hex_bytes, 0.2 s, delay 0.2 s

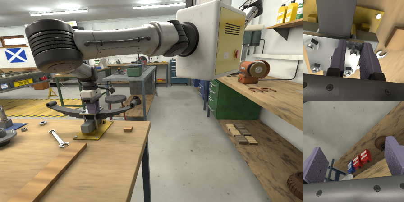R 381 47 1228, 0 100 0, 72 0 69, 94. L -290 254 694, 0 100 0, -12 0 -99, 25. Base. Camera 383, -1 30 95, 100 4 0

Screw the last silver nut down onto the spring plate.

8008008008008008000007FF8018008118192F6BBA800800800
